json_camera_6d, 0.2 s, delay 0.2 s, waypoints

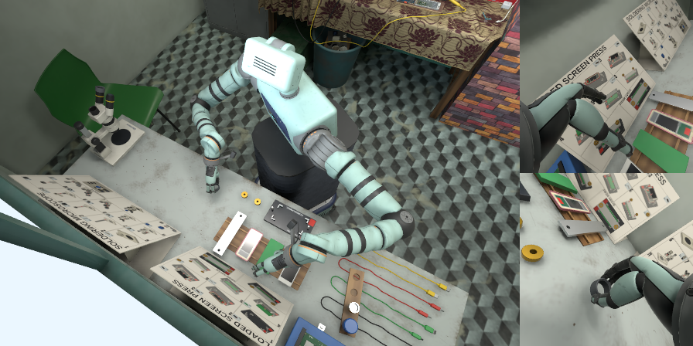R -186 53 1229, 5 46 88, -29 85 -43, 28, tips 14 22 106, 18 63 106, 3 63 107. L 26 271 909, -14 22 96, 83 -50 24, 81, tips 13 10 103, 18 -89 104, 3 -90 105. Base. Camera 1159, -5 -46 -89
{"right": {"position": [-0.186, 0.053, 1.229], "rotation": [0.955, 0.235, -0.179, -0.291, 0.854, -0.432], "gripper": 0.028, "thumb": [0.014, 0.022, 0.106], "index": [0.018, 0.063, 0.106], "middle": [0.003, 0.063, 0.107]}, "left": {"position": [0.026, 0.271, 0.909], "rotation": [-0.537, -0.836, 0.112, 0.831, -0.502, 0.238], "gripper": 0.081, "thumb": [0.013, 0.010, 0.103], "index": [0.018, -0.089, 0.104], "middle": [0.003, -0.090, 0.105]}, "base": [0.000, 0.000, 0.000]}

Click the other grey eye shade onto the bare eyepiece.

{"right": {"position": [-0.222, 0.014, 1.224], "rotation": [0.955, 0.234, -0.180, -0.291, 0.853, -0.433], "gripper": 0.013, "thumb": [0.015, 0.045, 0.099], "index": [0.018, 0.053, 0.105], "middle": [0.004, 0.054, 0.105]}, "left": {"position": [0.025, 0.269, 0.909], "rotation": [-0.536, -0.837, 0.114, 0.832, -0.500, 0.240], "gripper": 0.081, "thumb": [0.013, 0.010, 0.103], "index": [0.018, -0.089, 0.104], "middle": [0.003, -0.090, 0.105]}, "base": [0.000, 0.000, 0.001]}
